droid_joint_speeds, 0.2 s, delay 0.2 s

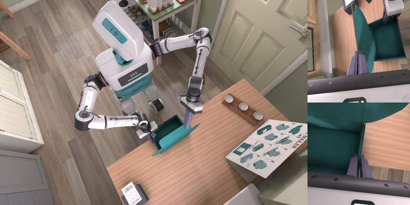R joints 118 23 -127 107 90 -56 81, 501 -108 824, 31 0 -95, 0 -100 0, 9. L joints 127 37 -114 92 116 -52 -47, 582 88 1042, 43 -44 -79, -88 0 -48, 2. Torso joints 261. Base. Camera 742 -133 1954, -39 14 -91, 53 84 -9

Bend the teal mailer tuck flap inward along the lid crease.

[0.00, 0.00, 0.00, 0.00, 0.00, 0.00, 0.00, 0.95, 0.17, 0.20, -0.32, 0.75, -1.65, 0.55, 1.22, 1.00, 0.000, 0.000, 0.000, 0.00]
